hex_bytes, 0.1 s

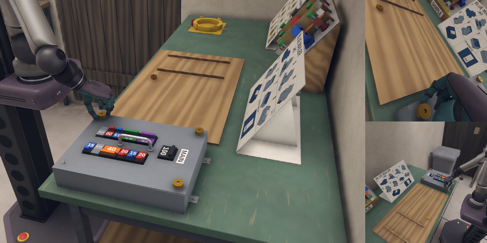R -250 586 900, 0 100 0, 91 0 41, 17, tips 11 25 124, 20 68 125, 7 45 70, -10 42 62, -21 41 56. Base. Camera 672, 0 56 83, 100 -1 0

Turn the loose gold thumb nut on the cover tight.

800800800800800800F117EF8238028147E1801800800800800800800800800800800800800
